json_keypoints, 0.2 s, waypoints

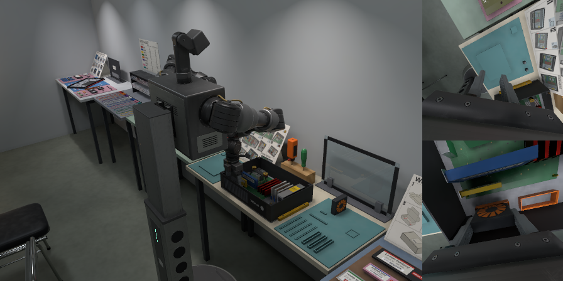R 305 48 69, 0 0 -100, 3 -100 0, 80. L 372 374 232, 0 0 -100, 80 -61 0, 33. Base. Camera -601 -1277 1054, 46 78 -42, 84 -53 -7
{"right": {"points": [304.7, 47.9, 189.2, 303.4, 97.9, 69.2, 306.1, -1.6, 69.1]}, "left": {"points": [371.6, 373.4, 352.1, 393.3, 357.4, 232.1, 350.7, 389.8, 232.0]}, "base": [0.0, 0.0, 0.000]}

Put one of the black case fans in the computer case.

{"right": {"points": [304.8, 47.2, 188.0, 303.5, 102.1, 68.1, 306.4, -7.4, 68.0]}, "left": {"points": [371.8, 373.3, 352.0, 393.5, 357.3, 232.0, 350.9, 389.7, 232.0]}}
